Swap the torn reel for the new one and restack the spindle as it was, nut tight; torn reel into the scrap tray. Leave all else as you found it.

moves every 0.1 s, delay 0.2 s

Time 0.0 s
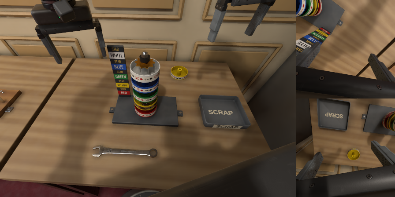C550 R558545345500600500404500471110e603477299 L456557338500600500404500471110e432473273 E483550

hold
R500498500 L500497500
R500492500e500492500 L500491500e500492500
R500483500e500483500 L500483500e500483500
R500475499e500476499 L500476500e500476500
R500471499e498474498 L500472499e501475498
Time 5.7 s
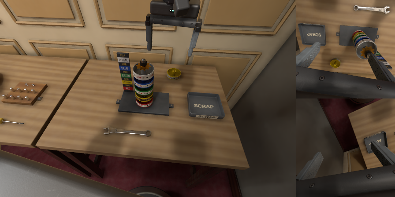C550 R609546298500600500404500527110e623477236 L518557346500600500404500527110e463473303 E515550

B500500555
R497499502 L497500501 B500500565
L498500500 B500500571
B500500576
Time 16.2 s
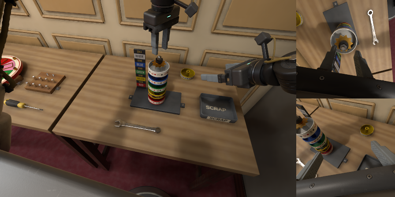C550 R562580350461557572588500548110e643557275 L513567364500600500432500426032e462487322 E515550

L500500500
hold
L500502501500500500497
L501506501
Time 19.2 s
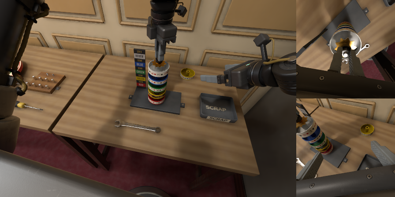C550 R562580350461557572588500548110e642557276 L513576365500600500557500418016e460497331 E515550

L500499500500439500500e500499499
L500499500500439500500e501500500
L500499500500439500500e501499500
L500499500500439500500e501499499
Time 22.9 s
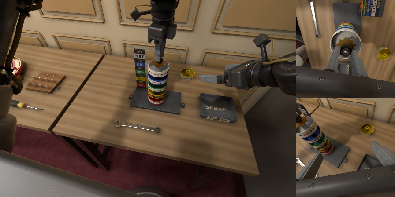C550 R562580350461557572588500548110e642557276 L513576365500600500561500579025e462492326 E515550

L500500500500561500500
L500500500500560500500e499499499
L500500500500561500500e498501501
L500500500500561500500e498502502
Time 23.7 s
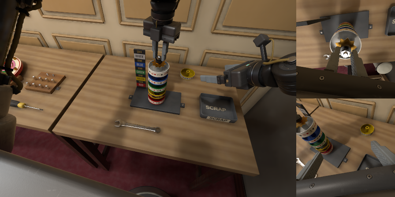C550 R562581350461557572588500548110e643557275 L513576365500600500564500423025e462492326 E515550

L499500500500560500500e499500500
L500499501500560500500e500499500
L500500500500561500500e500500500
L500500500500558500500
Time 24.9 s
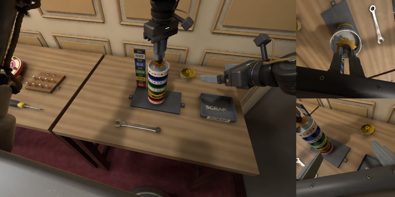C550 R562580350461557572588500548110e643557276 L513575365500600500422500437016e462491325 E515550

L500500500500477500500
L500500500500455500500
L500500500500442500500
L500500500500440500500
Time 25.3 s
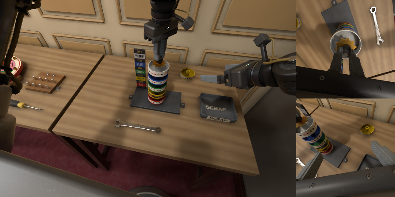C550 R562580350461557572588500548110e642557276 L513575365500600500444500417016e461493327 E515550

L500500500500440500500
L500500500500439500500e498506506
L500500500500439500500e500502502
L500500500500440500500e500500500
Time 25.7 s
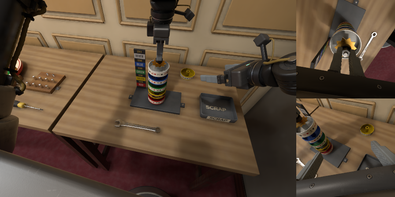C550 R562580350461557572588500548110e643557276 L513575365500600500524500403016e460497330 E515550

L500500500500440500500e500500500
L500500500500440500500e500499500
L500500500500439500500e501500500
L500500500500439500500e501500499
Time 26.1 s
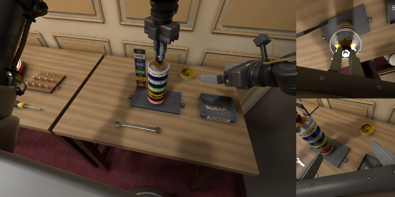C550 R562580350461557572588500548110e643557276 L513575365500600500588500453016e460497330 E515550

L500500500500440500500e501499499
L500500500500440500500e501500500
L500500500500440500500e501500500
L500500500500440500500e501500500
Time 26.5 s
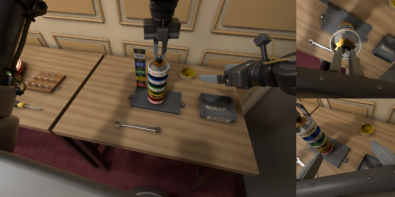C550 R562580350461557572588500548110e642557276 L513575365500600500597500524016e460497330 E515550

L500500500500439500500e501500500
L500500500500439500500e501500500
L500500500500439500500e501500500
L500500500500440500500e501500500
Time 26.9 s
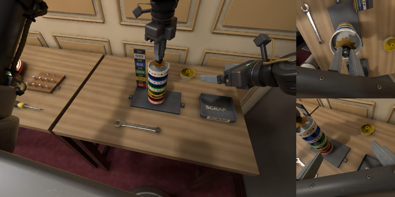C550 R562580350461557572588500548110e642557276 L513575365500600500537500593016e460497330 E515550

L500500500500440500500e500500500
L500500500500440500500e500500500
L500500500500440500500e500501500
L500500500500441500500e500500500
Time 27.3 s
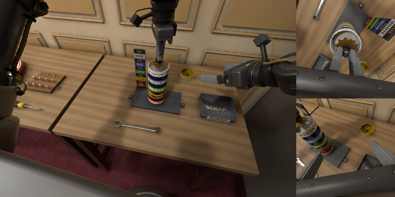C550 R562580350461557572588500548110e642557276 L513575365500600500466500594016e461497330 E515550

L500500500500451500500
L500500500500463500500
L500500500500480500500
L500500500500492500500
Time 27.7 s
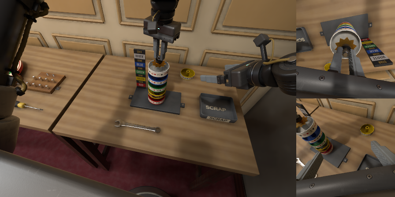C550 R562581350461557572588500548110e643557276 L513575365500600500409500542016e461498331 E515550

hold
hold
L500500500500500500510
L500500500500500500509
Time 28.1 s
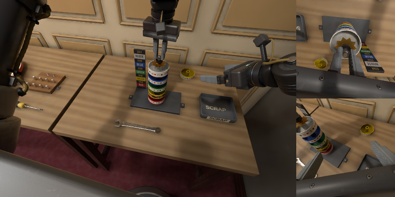C550 R562581350461557572588500548110e643557276 L513575365500600500406500535016e460498331 E515550

hold
hold
L500500500500504500500
L500500499500524500500
L500499499500545500500e501489491
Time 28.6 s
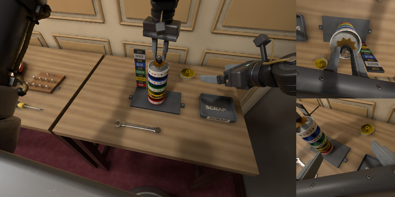C550 R562581350461557572588500548110e642557275 L513575365500600500407500537025e460498331 E515550

L500499500500557500500
L500499500500560500500
L500500500500561500500
L499500500500561500500
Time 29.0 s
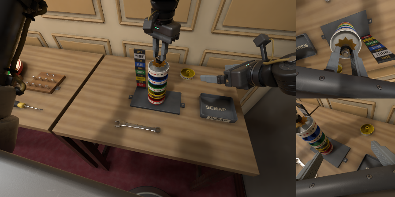C550 R562580350461557572588500548110e642557276 L513575365500600500452500588025e461494328 E515550

L499500500500560500500e500496496
L500500500500560500500e500499499
L500500500500561500500e500500500
L500500500500560500500e500499500
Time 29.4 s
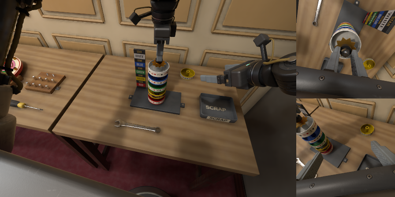C550 R562580350461557572588500548110e642557276 L513575365500600500524500597025e462492326 E515550

L500500500500560500500e500499499
L500500500500561500500e500499499
L500500499500561500500e499500500
L500500499500560500500e499500501
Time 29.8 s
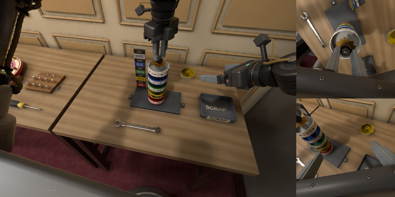C550 R562580350461557572588500548110e642557276 L513575365500600500588500547025e462492326 E515550

L500500500500560500500e499500500
L500500500500560500500e500500500
L500499500500561500500e500501500
L500499500500561500500e499501501
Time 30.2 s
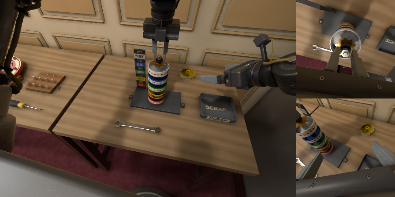C550 R562580350461557572588500548110e642557276 L513575365500600500590500456025e462492326 E515550

L499500500500561500500e499500500
L499500500500560500500e500499500
L500500500500560500500e500499499
L500500500500561500500e501499499
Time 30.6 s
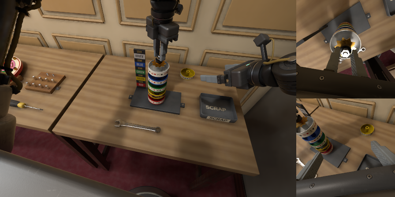C550 R562580350461557572588500548110e642557276 L513575365500600500528500404025e461492326 E515550

L500500500500561500500e501499499
L500500499500559500500e500500500
L500500499500549500500
L500500500500536500475
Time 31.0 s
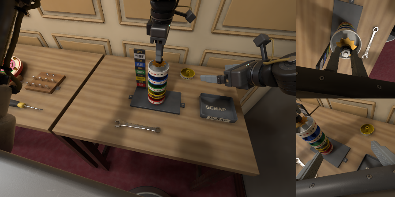C550 R562580350461557572588500548110e642557276 L513575365500600500456500410025e462491326 E515550

L500499500500520500500
hold
L500500500500501500500
L500500500500496500500
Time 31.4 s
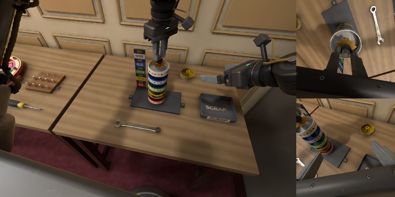C550 R562580350461557572588500548110e642557276 L513575365500600500422500437016e462490325 E515550

L500500500500477500500
L500500500500455500500
L500500500500442500500
L500500500500439500500
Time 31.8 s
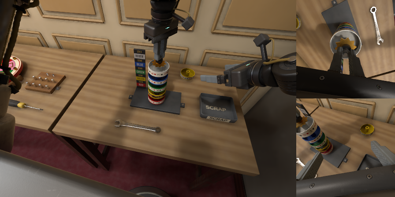C550 R562580350461557572588500548110e642557276 L513575365500600500444500417016e462492326 E515550

L500500500500440500500
L500500500500440500500
L500500500500440500500e498506505
L500499500500440500500e499500500
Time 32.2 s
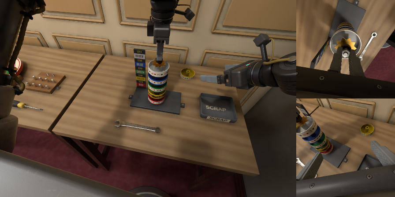C550 R562580350461557572588500548110e642557276 L513575365500600500514500401016e460497330 E515550

L500500500500439500500e500498498
L500500500500439500500e500500500
L500500500500440500500e500500500
L500500500500440500500e500500500
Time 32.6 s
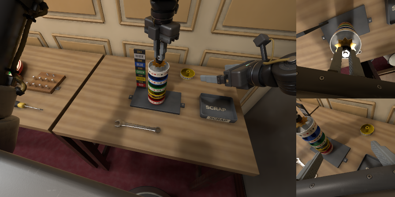C550 R562580350461557572588500548110e642557276 L513575365500600500583500444016e460497330 E515550

L500500500500440500500e500500500
L500500500500439500500e500500500
L500500500500439500500e500499499
L500499500500439500500e501499499
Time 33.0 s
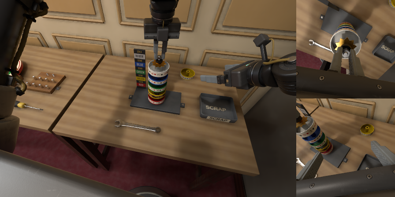C550 R562580350461557572588500548110e643557276 L513575365500600500594500534016e460497330 E515550

L500500500500439500500e501500500
L500500500500439500500e500500500
L500500500500440500500e501500500
L500500500500439500500e501500500
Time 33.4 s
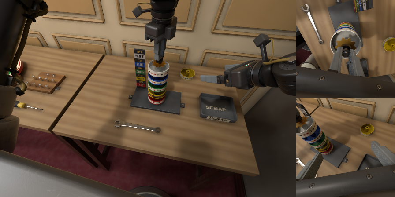C550 R562580350461557572588500548110e643557276 L513575365500600500537500593016e460497330 E515550

L500500500500440500500e500500500
L500500500500440500500e500500500
L500500500500439500500e501500500
L500500500500441500500
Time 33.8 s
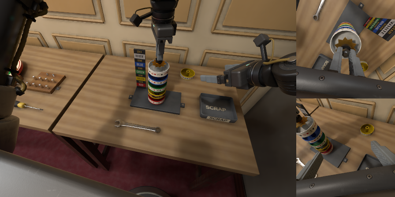C550 R562580350461557572588500548110e643557276 L513575365500600500466500594016e460497330 E515550

L500500500500451500500e500501501
L500500500500464500500
L500500500500480500500
hold
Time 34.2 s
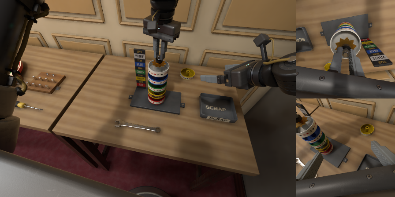C550 R562580350461557572588500548110e643557276 L513575365500600500412500547016e460497330 E515550

L500500500500499500500
hold
hold
L500500500500500500510
L500500500500500500509
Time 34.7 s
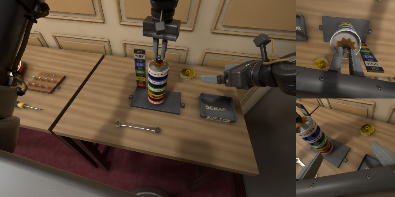C550 R562580350461557572588500548110e643557276 L513575365500600500407500536016e460498331 E515550

hold
hold
L500499500500513500500
L500499500500535500500e502491493
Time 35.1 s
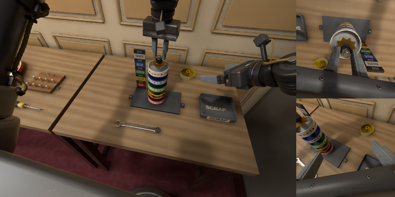C550 R562581350461557572588500548110e642557276 L513575365500600500407500536025e460498331 E515550

L500500500500552500500
L500500499500560500500
L500500499500560500500
L499499500500561500500
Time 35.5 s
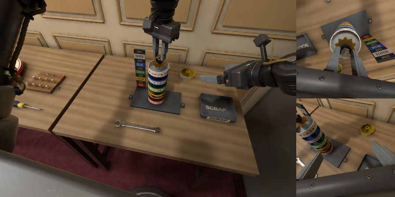C550 R562581350461557572588500548110e642557276 L513575365500600500444500583025e461494328 E515550

L499500500500560500500e501494495
L500499500500561500500e500497497
L500500500500560500500e500500500
L500500500500560500500e499501500
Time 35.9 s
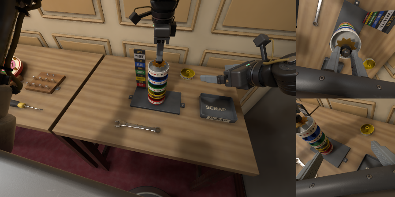C550 R562581350461557572588500548110e642557276 L513575365500600500524500597025e462492326 E515550

L500500500500560500500e499501500
L500500500500560500500e499500500
L500500500500561500500e499499500
L500500500500560500500e499500501
